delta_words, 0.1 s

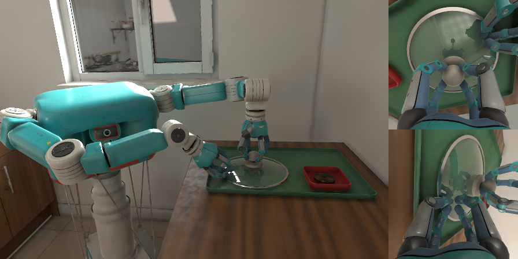R 86 406 761, 72 67 18, 60 -45 -66, 13, tips 0 -13 123, 13 0 123, 0 13 123, -13 0 123. L 177 375 789, 0 100 2, -96 1 -28, 34, tips 0 23 123, 23 0 122, 0 -24 122, -24 0 123. Base. Camera 433, -1 33 94, 100 4 0

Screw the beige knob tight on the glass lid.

R down 4 near 1 tipaway 0 open 2t500499500i500500500m500500500r490500504 L down 1 cw 30 close 15t500489496i485500493m499515494r517500493 B500500500
